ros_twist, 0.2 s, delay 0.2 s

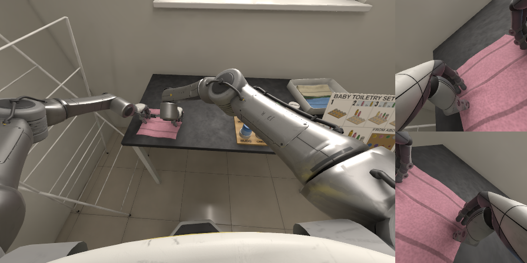R 724 85 26, 3 -1 -100, 98 -21 3, 23, tips 15 31 135, 25 70 136, 6 70 136, -11 69 131. L 763 269 23, 3 -1 -100, -98 21 -3, 24, tips 15 -30 135, 25 -70 136, 7 -70 135, -11 -69 132. Base. Head -4 52. Camera 133 -3 690, 61 -4 -79, -7 -100 0

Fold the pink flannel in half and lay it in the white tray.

right_twist: {linear: {x: 0.008, y: 0.000, z: 0.004}, angular: {x: -0.01, y: -0.04, z: 0.00}}
right_gripper: {position: 0.028}
right_thumb: {thumb_x: 0.000, thumb_y: -0.009, thumb_z: 0.003}
right_index: {index_x: 0.000, index_y: 0.007, index_z: 0.000}
right_middle: {middle_x: 0.000, middle_y: 0.007, middle_z: 0.000}
right_ring: {ring_x: 0.000, ring_y: 0.005, ring_z: 0.000}
left_twist: {linear: {x: 0.003, y: -0.001, z: 0.003}, angular: {x: 0.00, y: 0.00, z: 0.00}}
left_gripper: {position: 0.029}
left_thumb: {thumb_x: -0.001, thumb_y: 0.018, thumb_z: -0.005}
left_index: {index_x: 0.000, index_y: -0.014, index_z: -0.001}
left_middle: {middle_x: 0.000, middle_y: -0.012, middle_z: 0.000}
left_ring: {ring_x: 0.000, ring_y: -0.020, ring_z: 0.000}
cmd_vel: {linear: {x: 0.000, y: 0.000}, angular: {z: 0.00}}
head: {pan: 0.00, tilt: 0.00}
